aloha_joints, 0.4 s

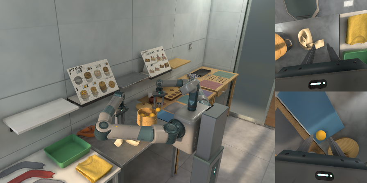R joints 100 55 -102 90 95 -86 77, 637 -412 68, 0 0 -100, 68 74 0, 70. L joints 102 54 -81 119 -74 103 -110, 500 277 198, -1 0 -100, -4 100 0, 50. Torso joints 596. Base. Camera -549 1257 1126, 61 -68 -40, -74 -67 1
[1.778, 0.939, -1.405, 2.073, -1.296, 1.800, -1.921, 0.39, 1.740, 0.967, -1.780, 1.579, 1.663, -1.497, 1.341, 0.55, 0.596, 0.000, 0.000, 0.000]

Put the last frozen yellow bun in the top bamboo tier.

[1.783, 0.938, -1.403, 2.069, -1.291, 1.804, -1.922, 0.39, 1.696, 0.965, -1.812, 1.580, 1.638, -1.429, 1.345, 0.55, 0.593, 0.000, 0.000, 0.000]
